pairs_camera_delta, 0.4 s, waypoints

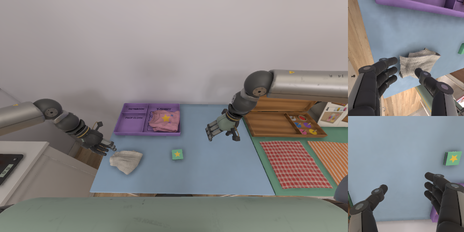R 228 93 591, -8 62 78, -99 5 -13, 82, tips 0 -51 145, 23 49 147, 0 49 147, -23 49 147. L -345 178 621, 39 67 64, 92 -20 -35, 38, tips 0 28 145, 23 -27 146, 0 -27 146, -23 -27 146. Base. Head 0 52. Camera 1451, 0 -62 -79

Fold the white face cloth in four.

R: position x=+0 y=+0 z=+0 grip=-1 thumb thumb_x=+0 thumb_y=+0 thumb_z=+0 index index_x=+0 index_y=+0 index_z=+0 middle middle_x=+0 middle_y=+0 middle_z=+0 ring ring_x=+0 ring_y=+0 ring_z=+0 | L: position x=+3 y=+8 z=+18 rotation rx=+4.3 ry=+11.7 rz=+9.2 grip=+1 thumb thumb_x=+0 thumb_y=+0 thumb_z=+0 index index_x=+0 index_y=+0 index_z=+0 middle middle_x=+0 middle_y=+0 middle_z=+0 ring ring_x=+0 ring_y=+0 ring_z=+0 | base forward=+0 left=+0 turn_left=+0.0
